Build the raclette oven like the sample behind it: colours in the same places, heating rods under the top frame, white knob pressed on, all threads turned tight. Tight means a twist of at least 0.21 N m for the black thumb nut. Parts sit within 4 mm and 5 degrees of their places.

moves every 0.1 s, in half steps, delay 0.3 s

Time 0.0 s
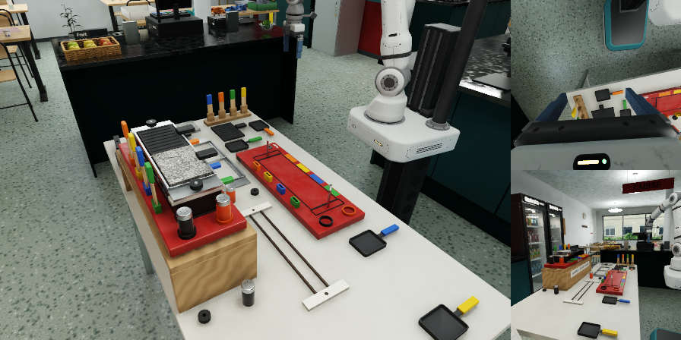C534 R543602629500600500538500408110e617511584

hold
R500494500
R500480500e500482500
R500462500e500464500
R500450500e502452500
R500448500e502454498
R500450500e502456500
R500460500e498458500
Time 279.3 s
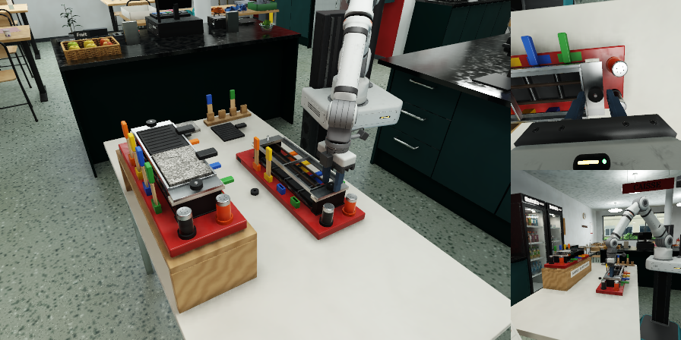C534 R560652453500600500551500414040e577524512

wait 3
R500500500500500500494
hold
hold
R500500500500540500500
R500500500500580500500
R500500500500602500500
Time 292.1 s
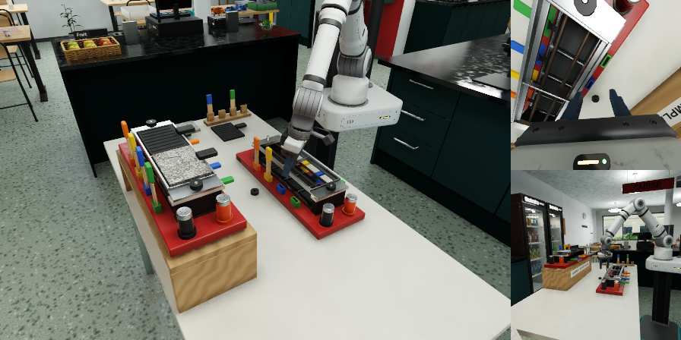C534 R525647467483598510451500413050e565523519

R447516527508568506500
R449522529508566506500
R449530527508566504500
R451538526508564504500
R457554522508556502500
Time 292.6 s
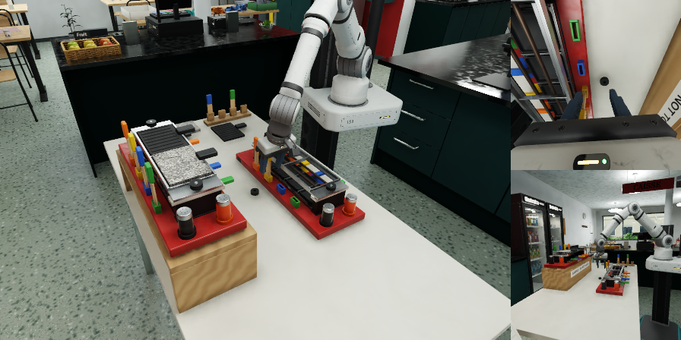C534 R512651473488596526410500456050e555531516

R467566518506544502500
R482556509504526502500
R494536504
R500516500
hold
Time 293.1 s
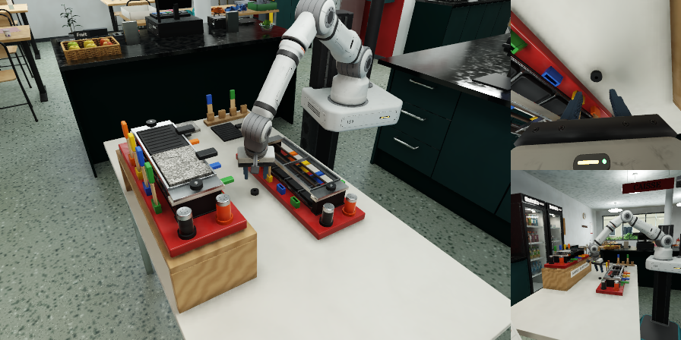C534 R502664478500594534400500498050e544545512

hold
hold
hold
hold
hold
R502528498
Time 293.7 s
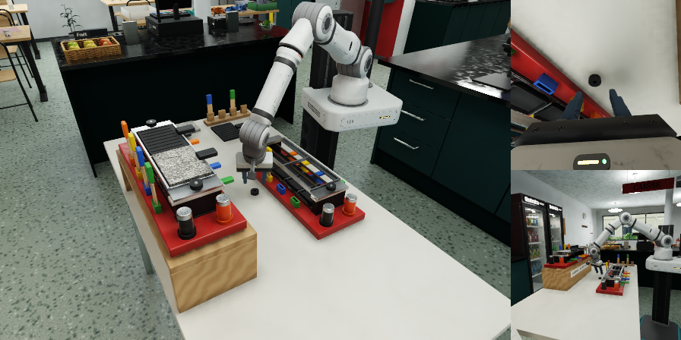C534 R502666478499594534400500498050e543547512

R502556498500502498500
R502560498
R500538498
R502518500
hold
R498504500
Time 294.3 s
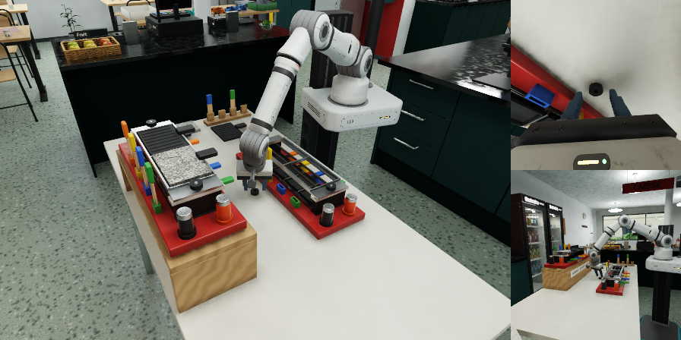C534 R502675478500594534400501499050e541554509

R498500500500500500460
R500500500500500500460
R500498500500500502460
R500500500500500502460
hold
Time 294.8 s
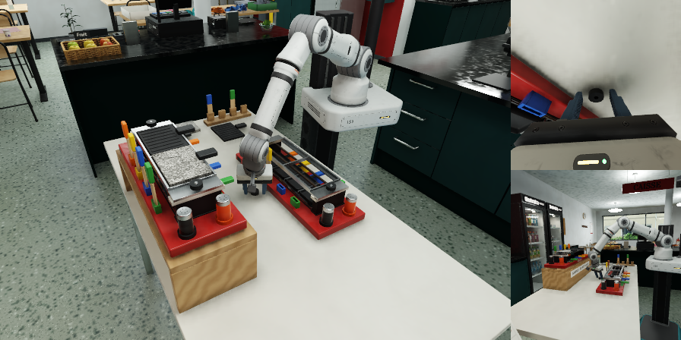C534 R502677478500594534400501499045e541554509

hold
hold
hold
R500488500
R500470500
R500432502
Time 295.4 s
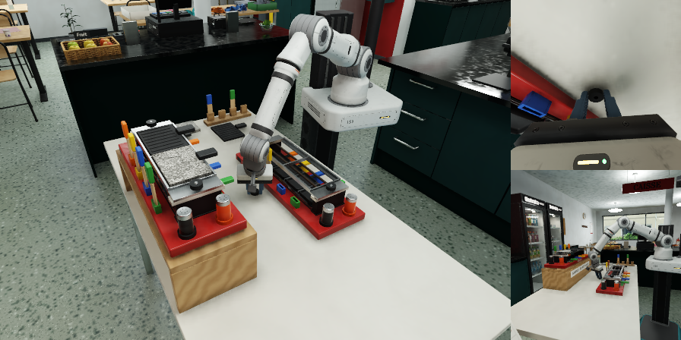C534 R502677478500594534400500499028e541554509

R500404506500498498500
R495400512500480498500
R491420520500460500500
R487440523500444500500
R487448527500436500500
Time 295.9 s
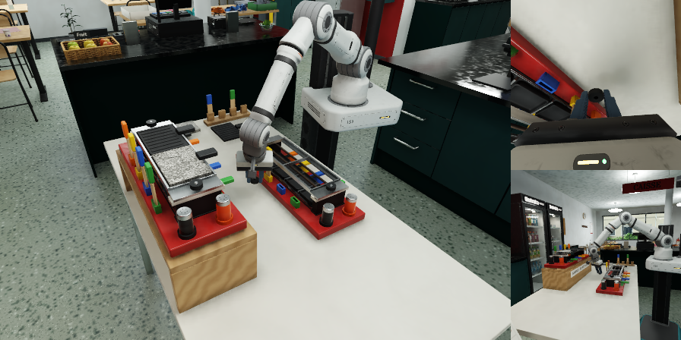C534 R502660479498594534400500494028e545542514

R485452529500432500500
R483454529500432500500
R485456531502432502500
R488458533502432502500
R489464531500432500500
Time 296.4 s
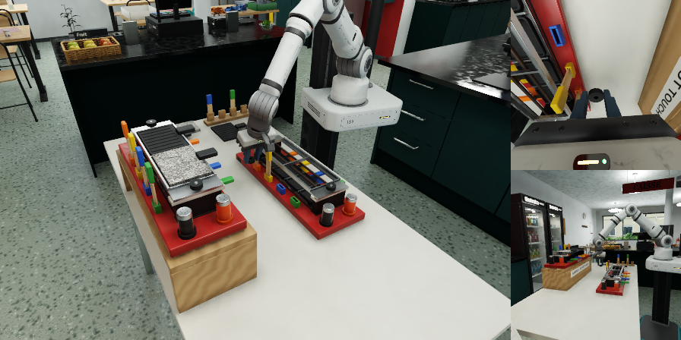C534 R498646486481594527418500442028e551527523

R491472530500432500500
R493478530500432500500
R495478530500432500500
R496480532500432500500
R500484534500432500500
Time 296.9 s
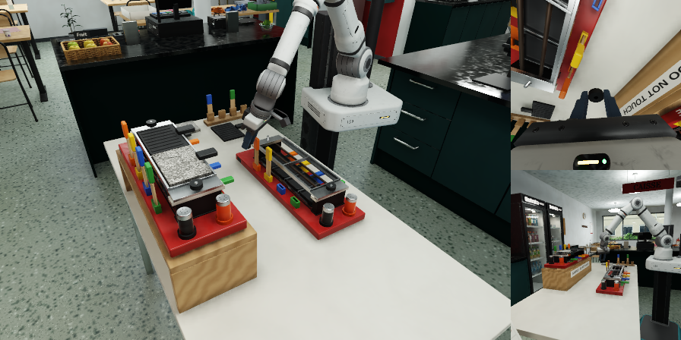C534 R496638494468594511467500406028e557515535

R504488536500432500500
R506490536500432500500
R506494534500440500500
R505496530500448500500
R509498528502454500500
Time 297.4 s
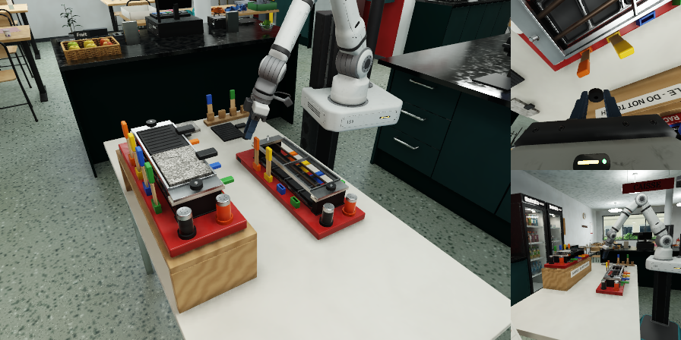C534 R496634502467594490526499404028e560508548

R511500527502454500500
R513502527500456500500
R513502529500456500500
R518504533500456500500
R524508537500454500500
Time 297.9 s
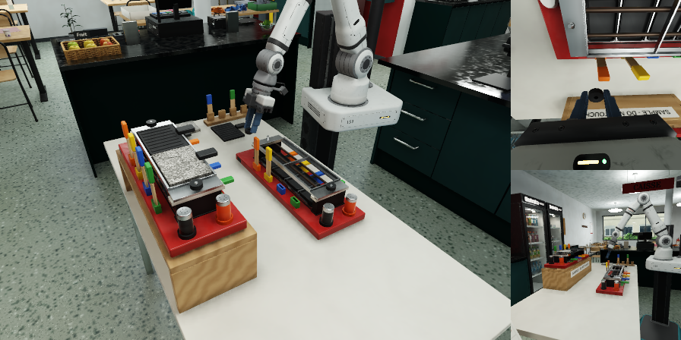C534 R499634510474594478563500423028e560505555

R528512541500452500500
R539522550500450500500
R551536564500450500500
R551538560500458500500
R540532546500470502500
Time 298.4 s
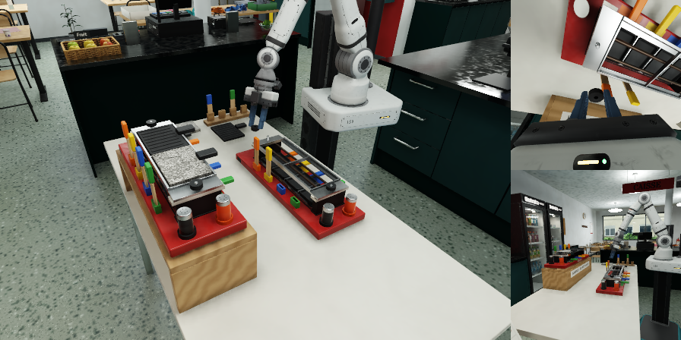C534 R505637520485594470589500454028e560504562

R523520525500482502500
R511510511
R502502502
hold
hold
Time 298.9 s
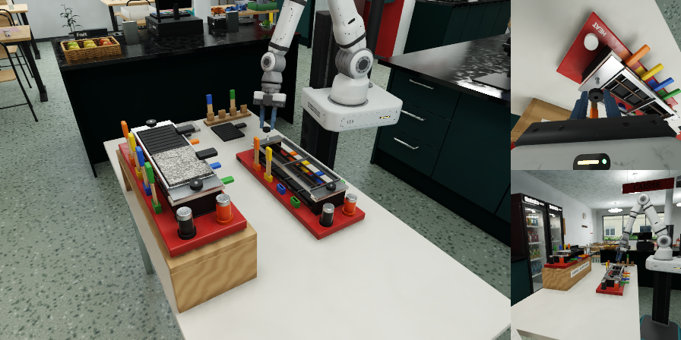C534 R514643530491594466597500475028e556505565

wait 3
R500500500
R502504500
R504510502
R506512502
R504512502
R502510500
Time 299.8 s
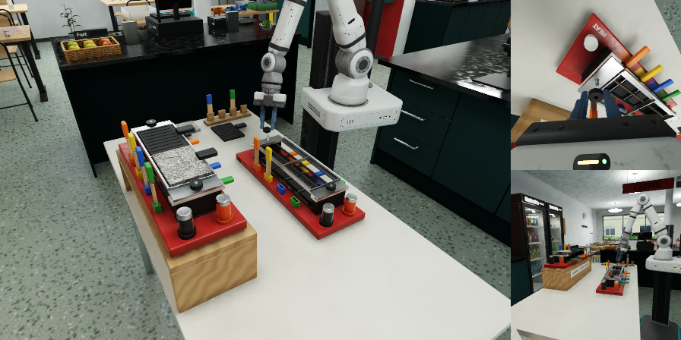C534 R514644530491594467597500475028e556505565

R500512500
R500512500
R500512500
R500512500502500500500
R500516500
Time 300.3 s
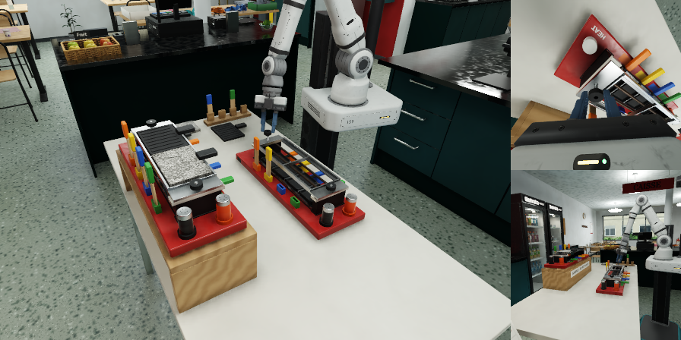C534 R515647530492594467597500475028e553507564

R500500500500500500500
hold
hold
hold
hold
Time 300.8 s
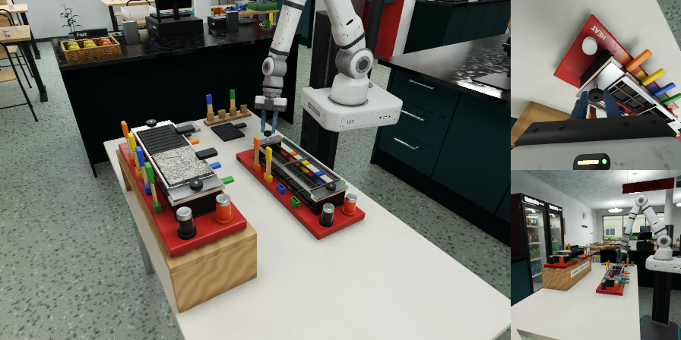C534 R515647531491594466597500475028e553507564

hold
R502502502502500498500
R504502504504500498500
R502502504
R498500502
R496500502
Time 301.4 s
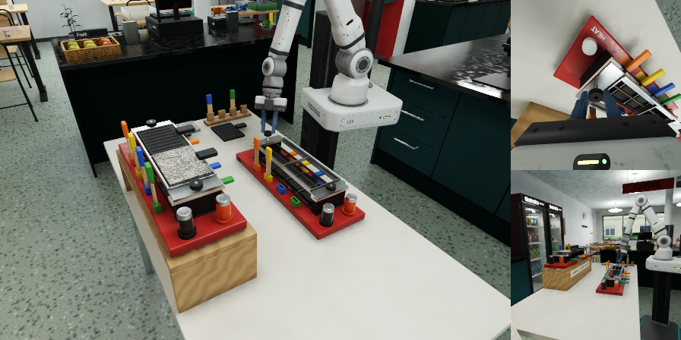C534 R515648531492594467597500475028e553507563

R494500500
R494500498
R496500494
R498500494
R500500494
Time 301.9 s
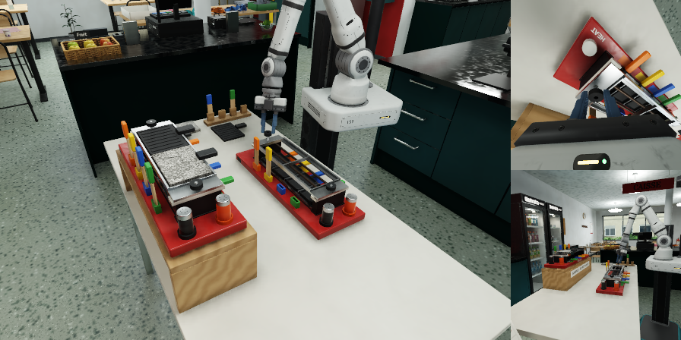C534 R515648531493594468597499476028e552507563

R502500496
R504500498
R502500502
R502500504
R500500502
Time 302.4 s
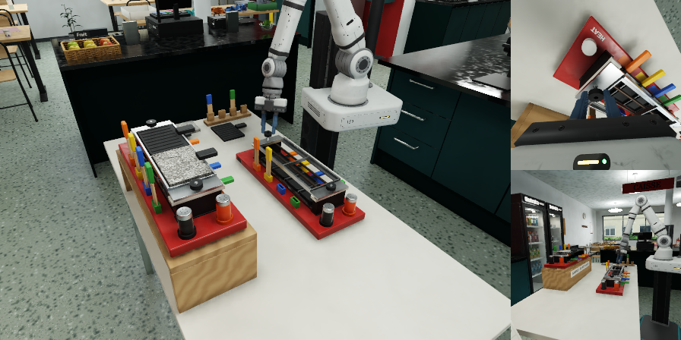C534 R515648530492594468597500475028e553507563

R498500500
hold
R498500500
hold
hold
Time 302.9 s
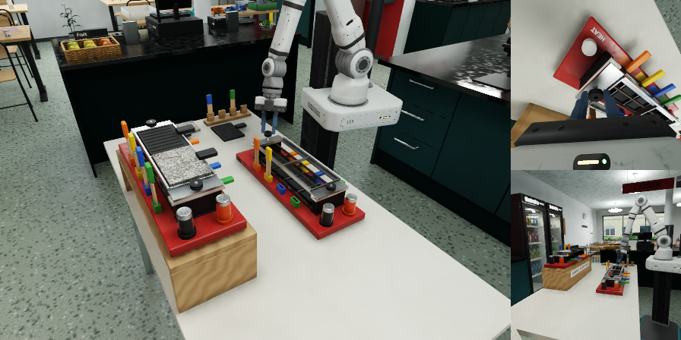C534 R515648531492594468597500475028e552507563

R500502500
R500508500
R500512500
R500512500
R500510500
R500510500
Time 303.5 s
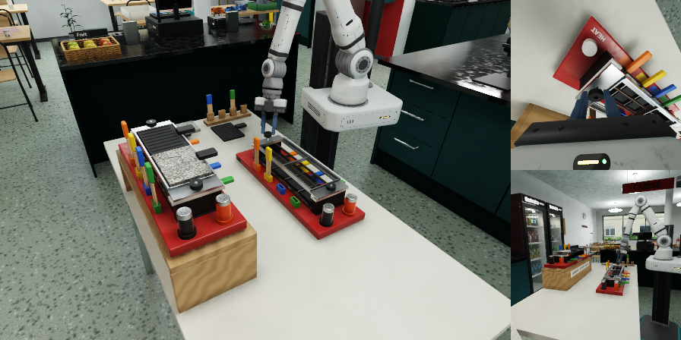C534 R515650531492594468597500475028e551508563

R498508500
hold
R498500498
hold
hold
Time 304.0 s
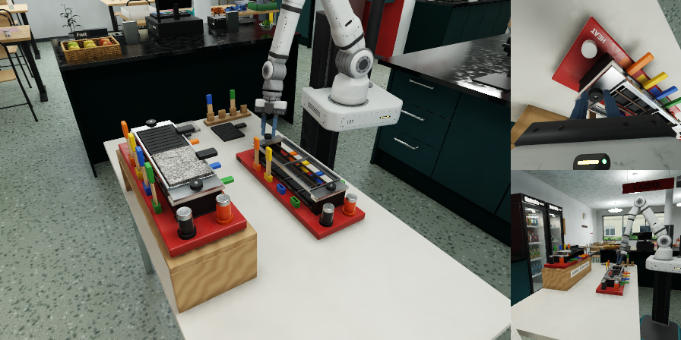C534 R515651531492594467597500476028e550508562

hold
hold
hold
R498500498500500500512
hold
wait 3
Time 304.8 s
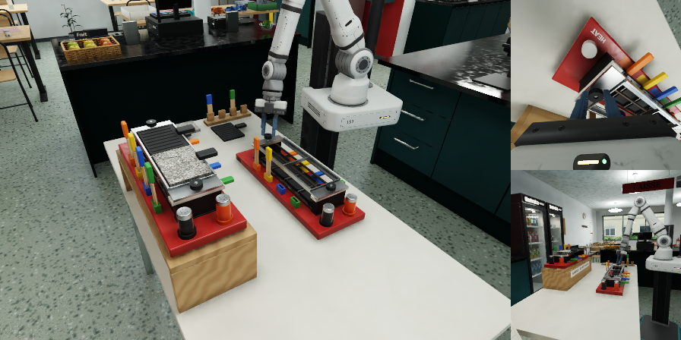C534 R515651531492594468597500475030e550508562

hold
R500498500
R500496500502500498500
R502496500510500496500
R502500500518500495500
R500502498524500495500
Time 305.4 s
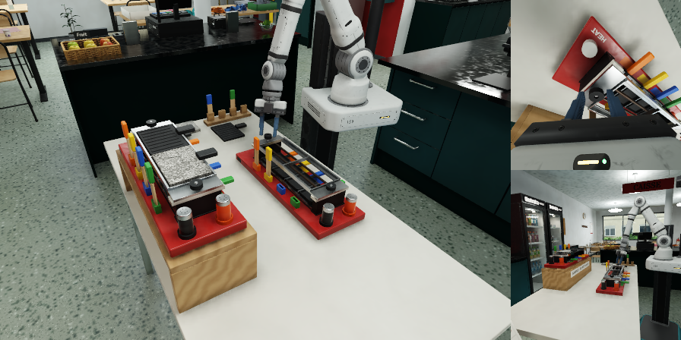C534 R515650531493595468597499475040e550508562

R498502498526500495500
R498502498526500493500
R498502500528500493500
R498502502524500495500
R500502502518500497500
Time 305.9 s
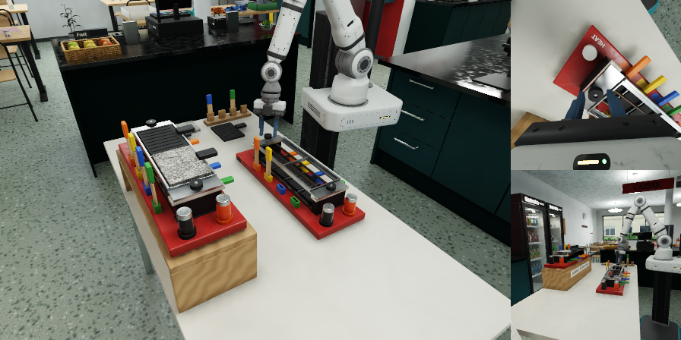C534 R515651530497599487597499476040e552509557

R500502502510500498500
R500506500
hold
hold
R500500500500500500484
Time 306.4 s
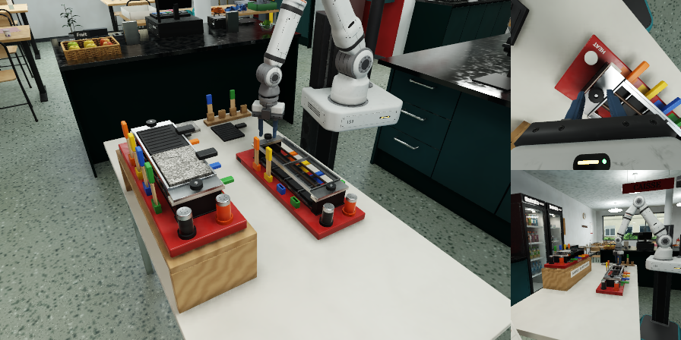C534 R514651530500600500597500476040e551510553

hold
hold
hold
hold
hold
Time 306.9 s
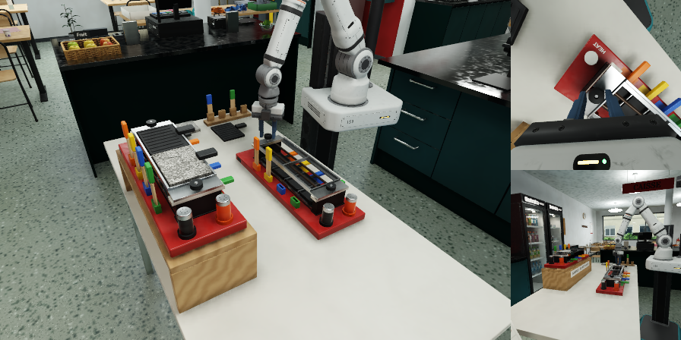C534 R515652530501600500597499476029e551511553

R498500500500502502493
R498500500500502502504
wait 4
R498500500500544500500
R498500500500590500500
R498500500500614502500
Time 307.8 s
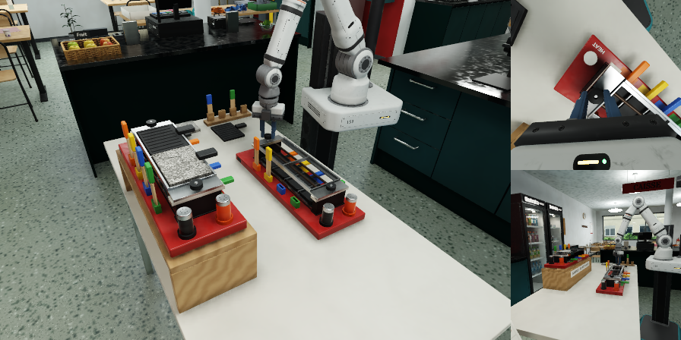C534 R515652530501600500597500475029e551511553

R498500500500618500500
R498500500500618500500
R498500500500616500500
R498500500500616500500
R498500500500616500500
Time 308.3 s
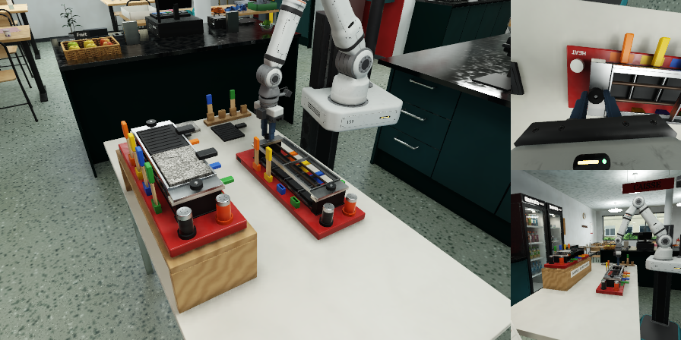C534 R515652530501600500548500412029e551511553

R498500500500616500500
R498500500500616500500
R498500500502616500500
R498500500500616500500
R498500500500616500500
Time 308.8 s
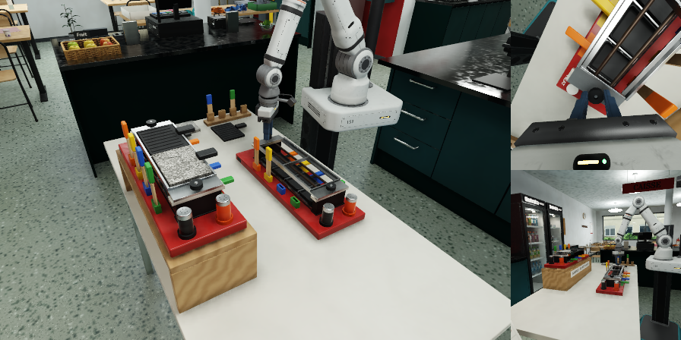C534 R515652530500600500450500413029e551511553

R498500500500618500500
R498498500500618500500
R498498500500616500500
R498498500500616500500
R498498500500608500500
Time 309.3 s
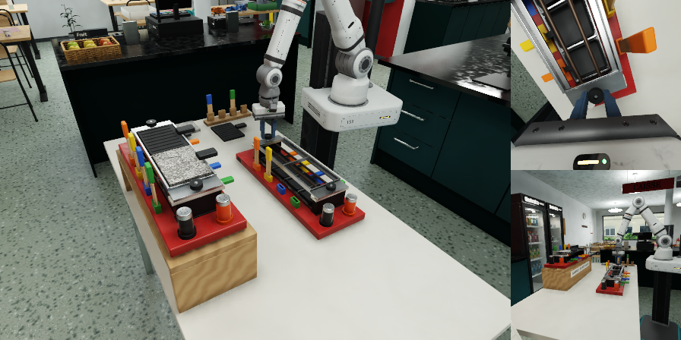C534 R515652530500600500400500498028e551511553

R498498500500570500500
R498498500500530500500
hold
hold
R498498500500452500510
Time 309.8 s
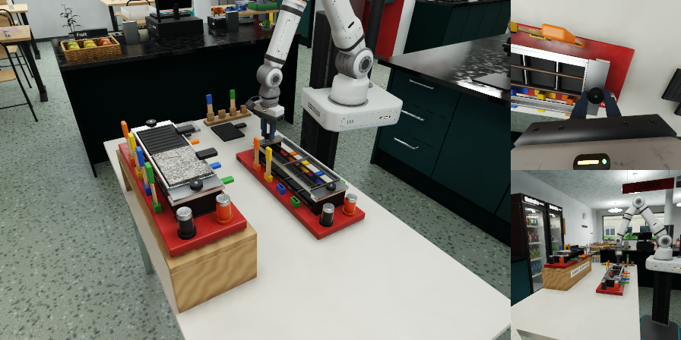C534 R515652530500600500430500572028e551511553

R498498500500408500500
R498498500500384500500
R500500500500382500500
R500500500500382500500
R500500500500384500500
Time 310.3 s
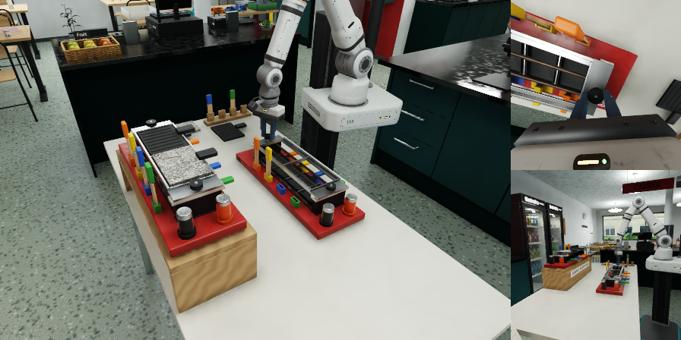C534 R514652530500600500408500540036e551510553

R500500500500384500500
R500500500500384500500
R502500500500384500500
R500500500500384500500
R500500500500384500500
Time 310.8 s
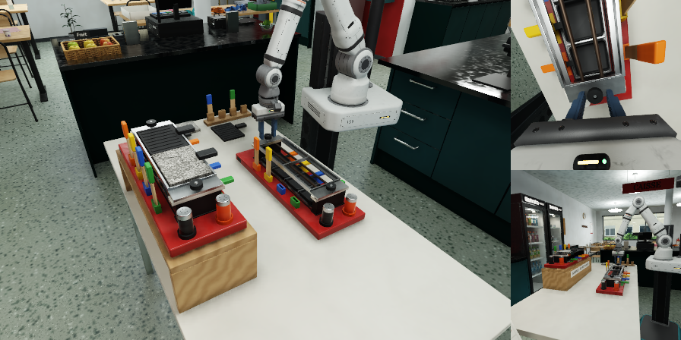C534 R514652530500600500419500442038e551511553

R500500500500384500500
R500500500500384500500
R500500502500384500500
R500498500500384500500
R500498500500384500500
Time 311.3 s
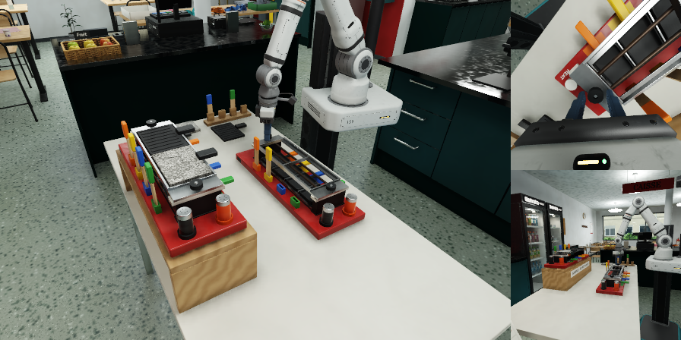C534 R514652530500600500508500400038e551511553

R500500500500384502500
R500500500500386502500
R500500500500386500500
R500500500500384500500
R500500500500384500500
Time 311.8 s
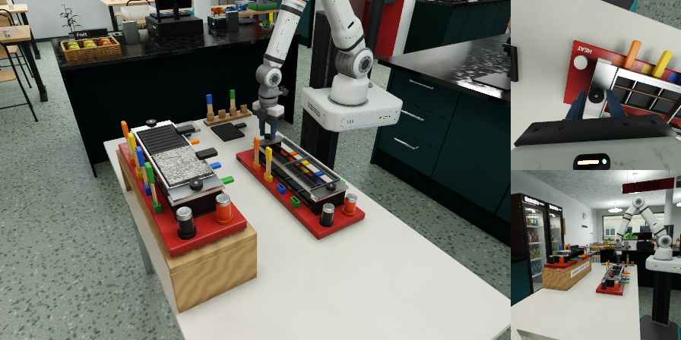C534 R514652530500600500589500455038e551511553

R500500500500384500500
R500498500500384500500
R500500500500398500485
R500500500500476500500
R500500500500558500500
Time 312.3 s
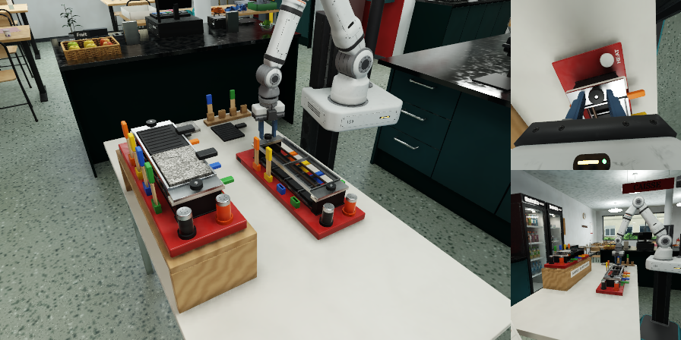C534 R514652530500600500585500553038e551511553

R500500500500606500500
R500500498500616500500
R500500498500616500500
R498500498500616500495
R498500498500616500500
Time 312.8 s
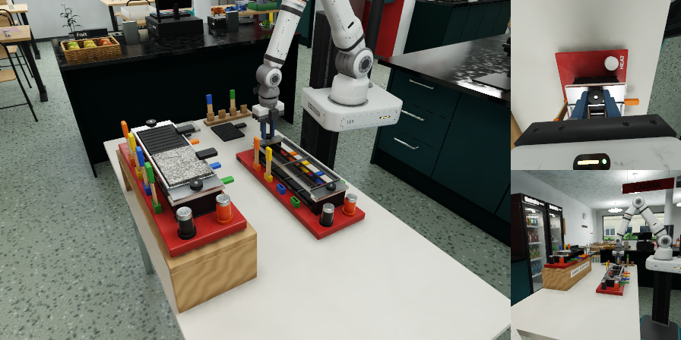C534 R515652530500600500593500536027e551511553

R498498498500616500500
R498498498500616500500
R498498498500616500500
R496498498500616500500
R496498500500616500500
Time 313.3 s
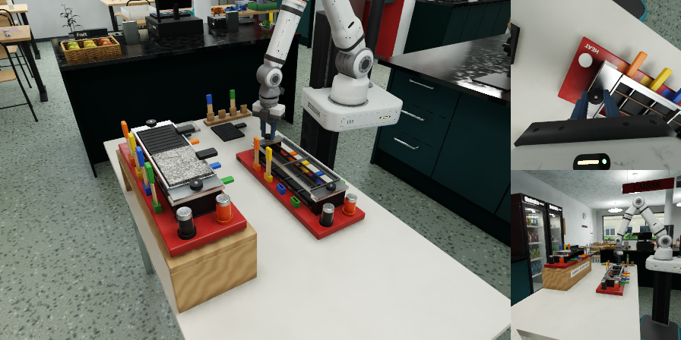C534 R515652530500600500579500439027e551511553

R496498500500618500500
R496498500500618500500
R496498500500616500500
R496498500500616500500
R496498500500616500500
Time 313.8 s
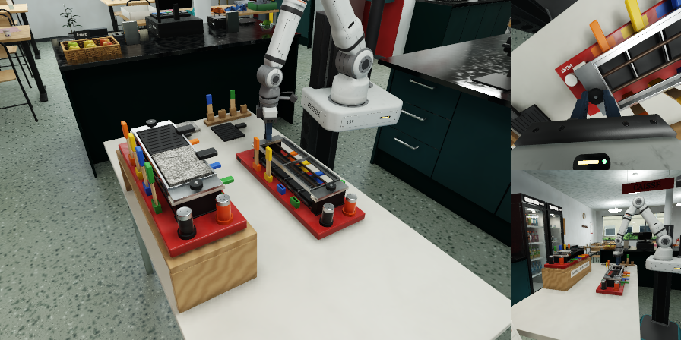C534 R515652530500600500489500401027e551511553

R496498502500616498500
R496498502500616498500
R498498502500616500500
R498498502500616500500
R498498502500616500500
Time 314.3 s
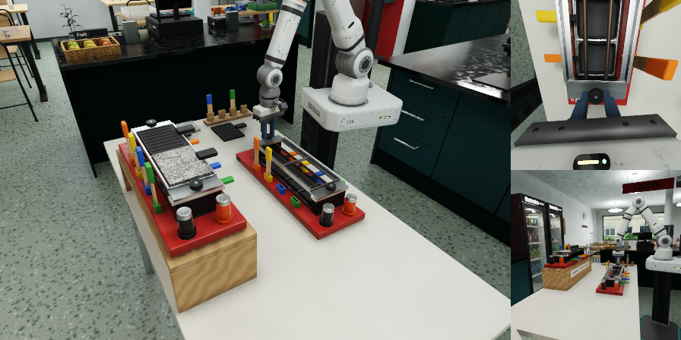C534 R515652530500600500410500457027e551511553

R498498502502616500500
R498498502500608500500
R498498502500570500500
R500498502500530500500
hold
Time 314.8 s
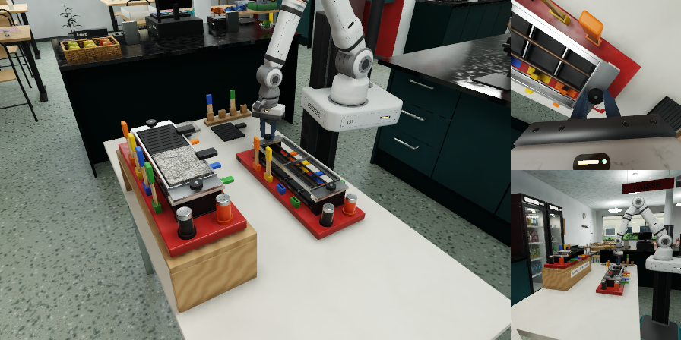C534 R515652530500600500416500555027e551511553

hold
R500498502500454500511
R500498502500408500500
R500498502500384500500
R500498502500382500500
